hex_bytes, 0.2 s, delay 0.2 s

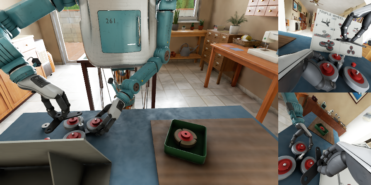R -266 294 393, 0 100 0, 96 0 -30, 20, tips 15 29 124, 23 65 125, 7 63 126. L -178 409 480, -80 57 -20, -25 -1 97, 72, tips 15 -5 125, 24 -91 126, 6 -92 125. Base. Camera 437, 0 48 88, 100 1 0

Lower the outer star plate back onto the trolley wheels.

96884782580280081FF33800800800800800800800800800800800800800800800690800800800800800800800800800800800800
